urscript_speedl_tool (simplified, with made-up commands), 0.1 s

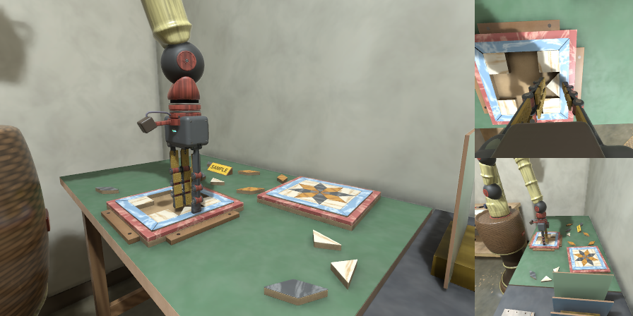R -105 196 505, 0 100 0, 69 0 -73, 39. Camera 1059, 0 20 98, 100 0 0

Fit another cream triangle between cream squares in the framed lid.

speedl(in_tool([0.000, 0.000, 0.000, 0.00, 0.00, 0.00]), a=5)
rq_move(176)
